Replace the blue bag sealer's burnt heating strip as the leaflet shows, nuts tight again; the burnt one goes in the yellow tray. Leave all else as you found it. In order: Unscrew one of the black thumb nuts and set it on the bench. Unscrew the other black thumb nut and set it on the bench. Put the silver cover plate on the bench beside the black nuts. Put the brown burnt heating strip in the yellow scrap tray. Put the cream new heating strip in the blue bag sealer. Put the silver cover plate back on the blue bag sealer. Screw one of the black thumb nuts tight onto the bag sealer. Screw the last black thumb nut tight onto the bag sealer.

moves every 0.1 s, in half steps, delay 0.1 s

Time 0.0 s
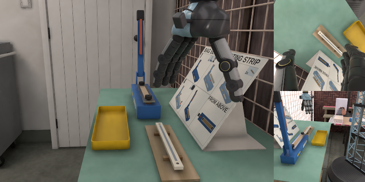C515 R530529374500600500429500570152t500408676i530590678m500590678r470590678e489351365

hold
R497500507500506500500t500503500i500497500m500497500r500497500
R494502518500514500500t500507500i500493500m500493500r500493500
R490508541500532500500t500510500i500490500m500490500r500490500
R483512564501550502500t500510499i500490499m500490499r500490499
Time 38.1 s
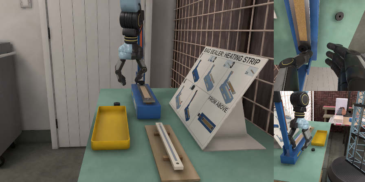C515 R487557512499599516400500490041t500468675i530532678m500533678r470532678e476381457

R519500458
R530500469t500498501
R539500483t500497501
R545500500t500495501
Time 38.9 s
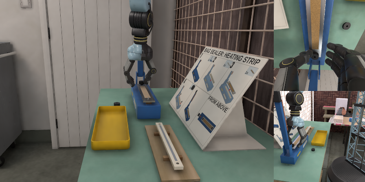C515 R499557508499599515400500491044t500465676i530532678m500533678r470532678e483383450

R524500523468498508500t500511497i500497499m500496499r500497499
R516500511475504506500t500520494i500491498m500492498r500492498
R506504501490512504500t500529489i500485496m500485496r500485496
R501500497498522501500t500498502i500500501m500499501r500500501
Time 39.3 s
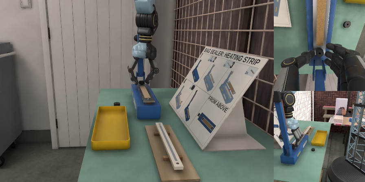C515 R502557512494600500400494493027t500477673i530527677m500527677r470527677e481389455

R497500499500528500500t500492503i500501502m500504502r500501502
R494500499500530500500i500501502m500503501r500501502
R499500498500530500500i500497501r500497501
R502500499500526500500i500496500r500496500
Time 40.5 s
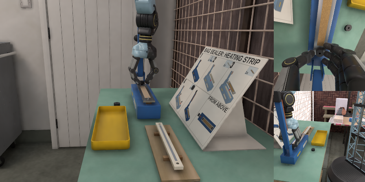C515 R502557512494600499402494480028t500473676i530520678m500524678r470520678e483390454

R502500499t500529488i500486495m500486495r500486494
Rt500528487i500486495m500484495r500486495
R499498498500494500500t500522490i500492497r500492497
R494498499500462500500t500518493i500498500r500497500
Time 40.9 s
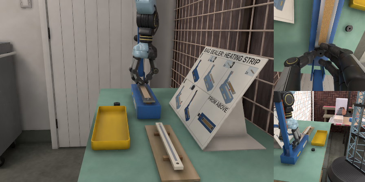C515 R503557513494600499403494478021t500481673i530507673m500526678r470506673e483391454

R493498497500426500500t500513495i500502502m500486496r500502502e511506491
R494498499500406500500t500509498i500505503m500488497r500505503
R496498498500408500500t500505498m500492498
R498500497500440500500t500503499i500500499m500497499r500500499
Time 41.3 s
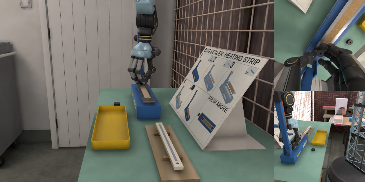C515 R502557513495600496426494433022t500480675i530509675m500525678r470508675e485392452

R500500496500474500500t500502499i500496498m500499500r500496498
R501500497499500498500t500501499i500497498m500501500r500497498
R499502498499518498500i500499499
R499500498501550497500t500501499i500501500m500501500r500501500
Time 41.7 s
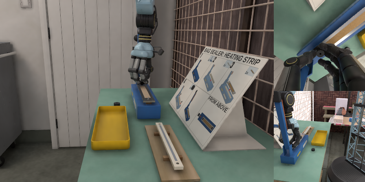C515 R502557513496600495437494422025t500478675i530507674m500527679r470506674e487394450

R500500496501578497500t500499499i500503500m500503500r500503500
R500500496499594498500t500495500i500509502m500505500r500509502
R501500497500598500500t500497501i500512504m500496499r500513504
R502498499500598500500t500497501i500510504m500493499r500511504
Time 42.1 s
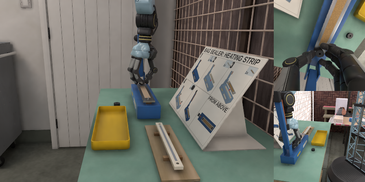C515 R502557512494600499403494476031t500475675i530515675m500530679r470514675e483391454

R501498497500590500500t500498501m500494499
R499500498500562500500m500495500
R500500500500530500500t500503499i500499500m500499499r500499500
R501500502500502500500t500514495i500494498m500494498r500493498
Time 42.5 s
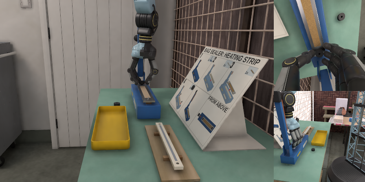C515 R502557512494600501403494521027t500473676i530520678m500524678r470520678e480389457

R500498500500478500500t500526489i500487495m500487495r500487495e500500500
R498498501500446500500t500530486i500485494m500483494r500484494
R497498502500418500500t500525488i500490496r500490496
R497498502500404500500t500522490i500495499m500481494r500495499
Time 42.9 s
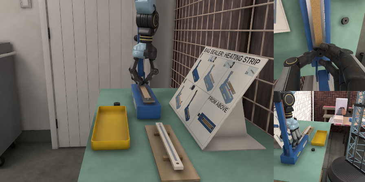C515 R503557512494600499401494489021t500481673i530506672m500526678r470505672e482390455

R494498501500400500500t500516494i500501502m500484496r500501502
R493496500500400500500t500512496i500504503m500486497r500504503
R494496499500408500500t500509497i500505502m500488497r500506502
R496496498500440500500t500506498i500506502m500491497r500506502
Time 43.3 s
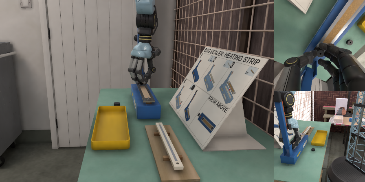C515 R502557513496600496426494433022t500480674i530507674m500525679r470507674e486393451

R497494499t500502499i500506502m500492497r500506502
R499494498t500500501i500506502m500493498r500505502
R497494499t500499501r500505502
Rm500492498r500503501
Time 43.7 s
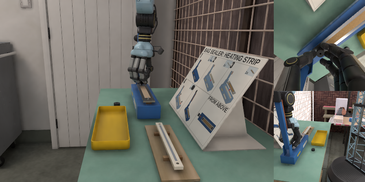C515 R502556512496600496438494421024t500478675i530514676m500525678r470513676e488393449

Rt500502500m500494499r500501501
Rt500502499
R500498500i500501501
Rt500501499m500496499r500501500
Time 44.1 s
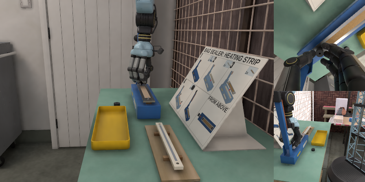C515 R502556512496600496438494422024t500477676i530515677m500524679r470515678e488393449

R497490499i500501501
R490484499499506498500t500501500
R471484499499522498500t500502500
R448494499499540498500t500504499i500499500m500495499r500499500e461468531
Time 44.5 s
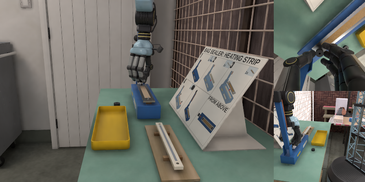C515 R500554512495600496433494426025t500476676i530517678m500524679r470516678e486390449

R423498501499556498500e444462546
R407500498498566497500t500503499m500496499e430458557
R405504498498570497500t500502499r500501500e423464562
R412514495499568498500i500501500e428478559
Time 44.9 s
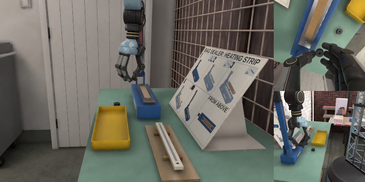C515 R485554512494600498410494457024t500476676i530516678m500524679r470515678e478384456

R436538495498552501500t500501500m500497499
R458562497498534501500
R480582498498518501500
R493582500t500502499
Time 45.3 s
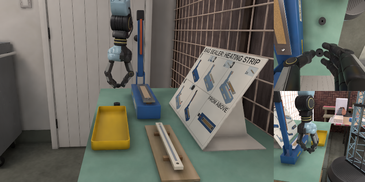C515 R473565511494600499401494491025t500476676i530517678m500524679r470516678e468389468

R499562498
R502538499
R500522500m500496499
R500516500m500497499
